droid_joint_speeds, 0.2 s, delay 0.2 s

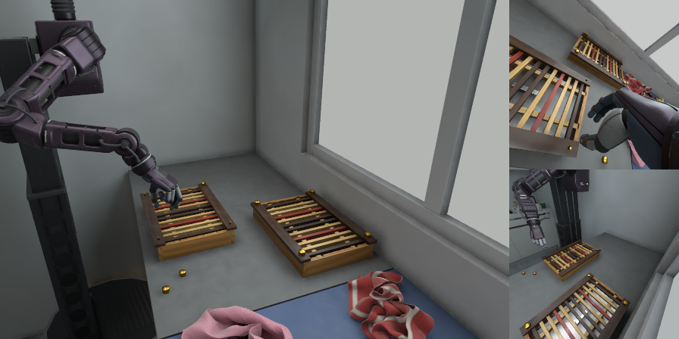R joints -59 32 45 116 48 -50 12, 169 -468 160, -11 6 -99, 88 -46 -13, 28, tips 13 19 105, 20 59 105, 5 60 105, -8 33 55, -18 33 50. Torso joints 850. Base. Camera -52 -1330 614, 47 80 -38, 86 -51 -1

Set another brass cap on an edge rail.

[0.33, -0.04, 0.24, -0.81, 0.28, 0.23, -0.58, 0.65, 0.000, 0.000, 0.000, 0.000, 0.000, 0.000, 0.000, 0.000, 0.000, 0.000, 0.000, 0.000, 0.000, 0.000, 0.000, -0.001, 0.000, 0.000, 0.00]
